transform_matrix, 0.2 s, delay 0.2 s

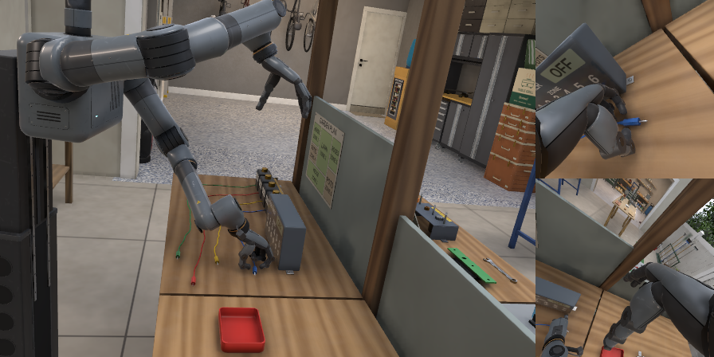R 586 21 511, 0 0 -100, 100 0 0, 96, tips 17 -13 122, 29 106 123, 6 107 125, -18 107 121. L 566 76 4, 0 -4 -100, -83 -55 2, 15, tips 17 -25 108, 26 -68 109, 6 -44 75, -13 -40 67. Base. Camera 588 -1210 705, -1 95 -30, 99 5 13
right matrix: 0.000 1.000 0.000 0.586 1.000 0.000 0.000 0.021 0.000 0.000 -1.000 0.511; gripper: 0.096; thumb: 0.017 -0.013 0.122; index: 0.029 0.106 0.123; middle: 0.006 0.107 0.125; ring: -0.018 0.107 0.121
left matrix: 0.552 -0.834 0.004 0.566 -0.833 -0.552 -0.035 0.076 0.032 0.016 -0.999 0.004; gripper: 0.015; thumb: 0.017 -0.025 0.108; index: 0.026 -0.068 0.109; middle: 0.006 -0.044 0.075; ring: -0.013 -0.040 0.067
base: 0.000 0.000 0.000

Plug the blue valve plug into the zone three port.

right matrix: 0.000 1.000 0.002 0.586 1.000 0.000 0.000 0.021 0.000 0.002 -1.000 0.511
left matrix: 0.552 -0.834 0.004 0.566 -0.833 -0.552 -0.035 0.077 0.032 0.016 -0.999 0.001; thumb: 0.017 -0.024 0.108; middle: 0.006 -0.043 0.075; ring: -0.013 -0.040 0.066
